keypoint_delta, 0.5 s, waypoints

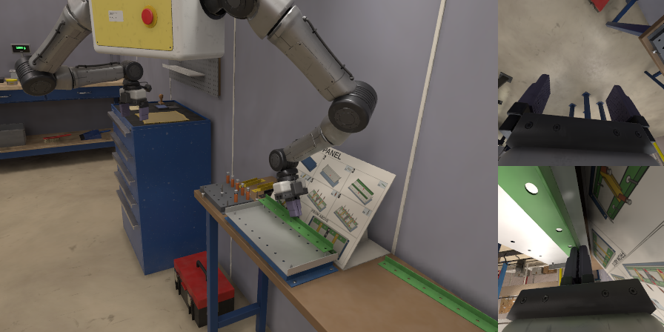R 164 539 1027, 23 88 -42, 88 0 48, 1. L -445 335 1427, 0 100 0, 86 0 -52, 94. Base. Camera 625, 1 35 94, 100 -3 0

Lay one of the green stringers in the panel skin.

R501514500505501501497501497 L500500500 B500500500
